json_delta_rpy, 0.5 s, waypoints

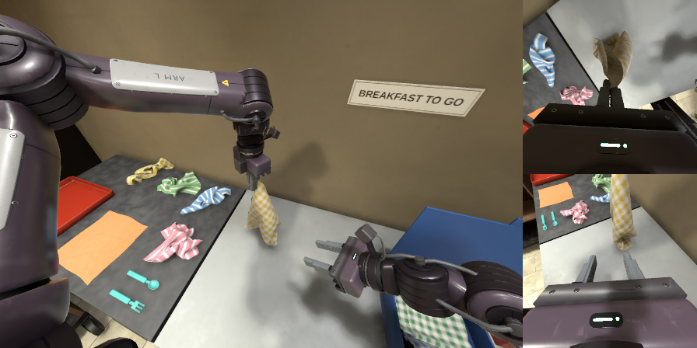R 376 -74 244, 40 70 -59, 87 -49 0, 50. L 511 124 318, 0 0 -100, -64 -77 0, 2. Base. Head 12 40. Camera 138 16 689, 75 16 -64, 21 -98 0

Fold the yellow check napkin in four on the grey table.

{"right": {"position": {"x": 2.2, "y": -0.7, "z": 1.9}, "rotation": {"roll": 2.9, "pitch": -1.6, "yaw": -1.1}}, "left": {"position": {"x": -7.5, "y": -14.3, "z": 63.7}, "rotation": {"roll": 0.1, "pitch": 0.1, "yaw": -19.6}, "grip": 0.00}}
